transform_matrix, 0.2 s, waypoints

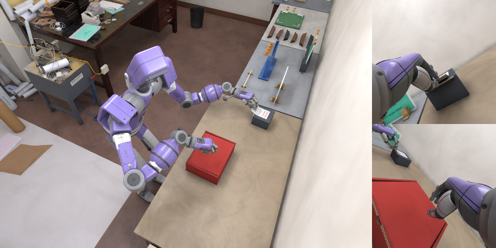R 494 -36 151, 32 12 -94, 79 51 33, 24, tips 15 27 124, 24 66 125, 6 66 126, -10 40 66. L 610 450 95, 71 -4 -70, -70 5 -71, 0, tips 15 -40 123, 24 -52 126, 6 -52 124, -10 -41 62. Base. Camera 707 -748 1269, -28 57 -77, 89 45 1
right matrix: -0.517 0.794 0.319 0.494 0.853 0.508 0.117 -0.036 -0.069 0.333 -0.940 0.151; gripper: 0.024; thumb: 0.015 0.027 0.124; index: 0.024 0.066 0.125; middle: 0.006 0.066 0.126; ring: -0.010 0.040 0.066
left matrix: -0.065 -0.702 0.709 0.610 -0.998 0.047 -0.045 0.450 -0.002 -0.710 -0.704 0.095; gripper: 0.000; thumb: 0.015 -0.040 0.123; index: 0.024 -0.052 0.126; middle: 0.006 -0.052 0.124; ring: -0.010 -0.041 0.062
base: 0.000 0.000 0.000

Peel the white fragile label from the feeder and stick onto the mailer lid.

right matrix: -0.517 0.794 0.320 0.493 0.853 0.508 0.117 -0.035 -0.069 0.334 -0.940 0.152; thumb: 0.015 0.027 0.125; middle: 0.006 0.066 0.125
left matrix: -0.065 -0.709 0.703 0.610 -0.998 0.046 -0.046 0.450 0.000 -0.704 -0.710 0.185; thumb: 0.016 -0.051 0.119; index: 0.021 -0.041 0.121; middle: 0.006 -0.045 0.121; ring: -0.010 -0.042 0.057
base: 0.000 0.001 0.000
